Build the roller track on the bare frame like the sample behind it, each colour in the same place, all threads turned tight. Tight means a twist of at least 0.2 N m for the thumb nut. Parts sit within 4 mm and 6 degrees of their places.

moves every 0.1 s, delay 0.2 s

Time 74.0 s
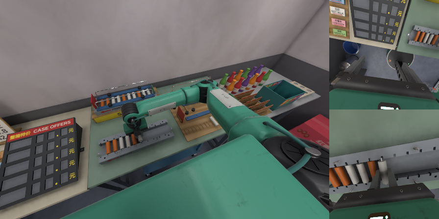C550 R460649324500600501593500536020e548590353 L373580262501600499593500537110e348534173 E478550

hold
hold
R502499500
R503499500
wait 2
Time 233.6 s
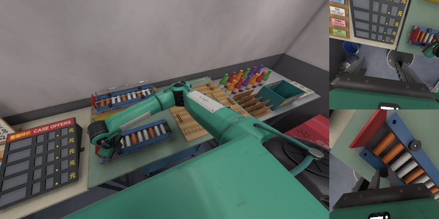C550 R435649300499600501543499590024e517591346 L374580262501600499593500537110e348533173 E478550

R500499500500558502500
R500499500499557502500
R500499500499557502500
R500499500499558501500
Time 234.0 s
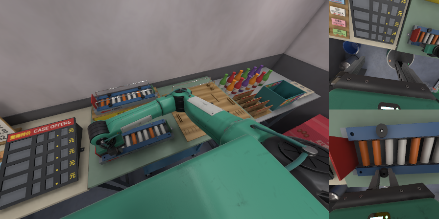C550 R436649300499600501596500529024e519599343 L374580262501600499593500537110e348533173 E478550

R501499500500558501500
R501499500500554501500
R501499500500534501500
R501499499500509501510
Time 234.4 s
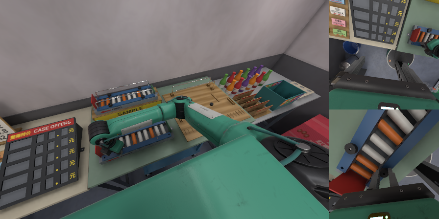C550 R436649301499600501586501448024e520608338 L374580262501600499593500537110e348533173 E478550

R501499499500479501508
R501499499501456500500
R501499500501445500500
R501499500501442500500
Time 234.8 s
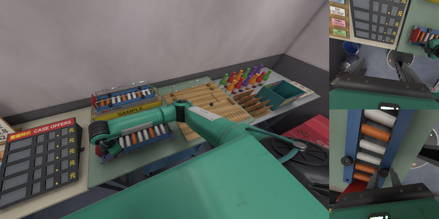C550 R435649301499600501586502449032e519606340 L374580262501600499593500537110e348533173 E478550

R502500500501442500500
R502499499501443500500
R501499499500443499500
R501499500500442499500
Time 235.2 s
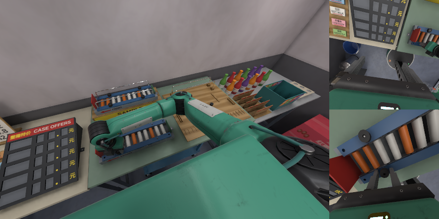C550 R435649301498600501595501530032e518596344 L374580262501600499593500537110e348533173 E478550

R501499500501442500500
R501499500501443500500
R501499499501443500500
R502499499500443499500
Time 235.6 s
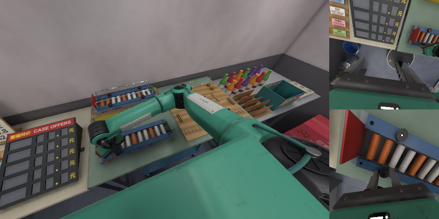C550 R435649301498600501542500591032e517588346 L374580262501600499593500537110e348533173 E478550

R501499499500442499500
R501499499501442500500
R501499500501443500500
R502499500501443500500
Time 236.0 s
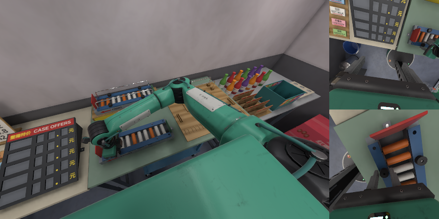C550 R435649300499600501461499592032e515581348 L374580262501600499593500537110e348533173 E478550

R501499499500442499500
R501499499500442499500
R501499500501443500500
R502499500501443500500
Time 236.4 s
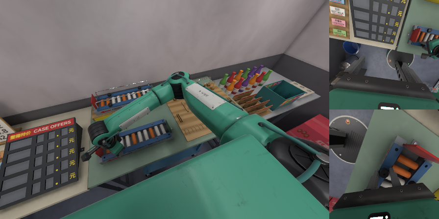C550 R435649300499600501405498532032e513575348 L374580262501600499593500537110e348533173 E478550

R502499499501443499500
R501499500501443499500
R500499500500443500500
R501499499500443499500
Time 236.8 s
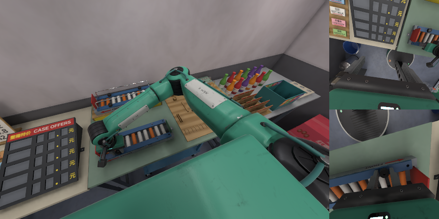C550 R436649300499600501412499452032e512570349 L374580262501600499593500537110e348533173 E478550

R502499499501442499500
R501499499501446500500
R501499500501466500500
R502499500500487500500
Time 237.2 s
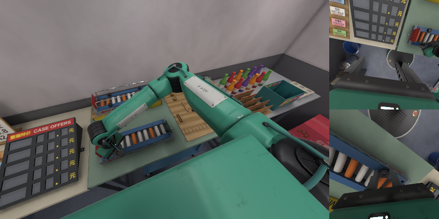C550 R435649300499600501477501403032e511566348 L374580262501600499593500537110e348533173 E478550

hold
hold
R501499499500523500483
R501499499500546500500
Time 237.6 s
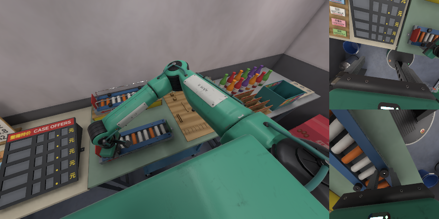C550 R436649301498600501497501400032e511566348 L374580262501600499593500537110e348533173 E478550

R501500499499557501500
R501500500499558501500
R501500500499558501500
R501500500499557501500
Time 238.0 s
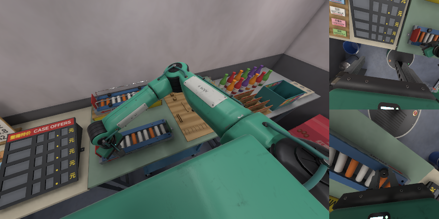C550 R436649301499600501438500421025e512569349 L374580262501600499593500537110e349533173 E478550

R501500500499557501500
R501500500499558502500
R501500500499558502500
R501500500499558502500
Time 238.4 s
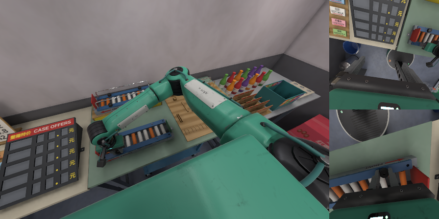C550 R436649301499600501400500493025e513574349 L374580262501600499593500537110e348533173 E478550

R501500500499557502500
R501500499500557502500
R501500499500558502500
R501500499500558502500
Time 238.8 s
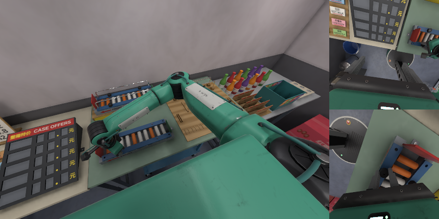C550 R436649301499600501427499569025e515580348 L374580262501600499593500537110e348533173 E478550

R501500499500557501500
R501500499500557501500
R501500499500558501500
R501500499499558502500
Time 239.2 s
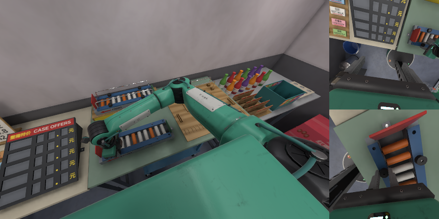C550 R435649301499600501503499600025e516586347 L374580262501600499593500537110e348533173 E478550

R501499499499557502500
R501499499499557501500
R501499499499557501500
R501499499499558501500
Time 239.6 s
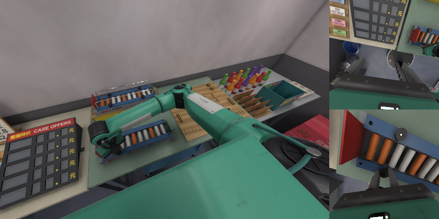C550 R436649301499600501576500565025e518594345 L374580262501600499593500537110e348533173 E478550

R501499499499558502500
R501499499499557502500
R500499499499557502500
R500499499499554502500
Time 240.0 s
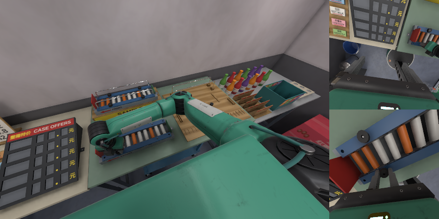C550 R436649301499600501599501487025e519603341 L374580262501600499593499537110e349533173 E478550

R500499499499534502500
R500499499500509502510
R501499499500479501507
R501499499501456501500
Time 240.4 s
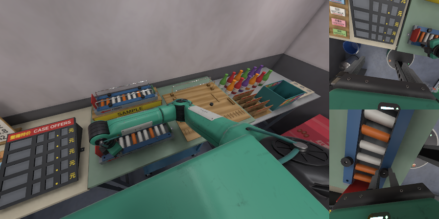C550 R435649301499600501574501433025e520608338 L374580262501600499593500537110e348533173 E478550

R501499500501445500500
R501500500501443500500
R501499500500442500500
R502499499500442500500
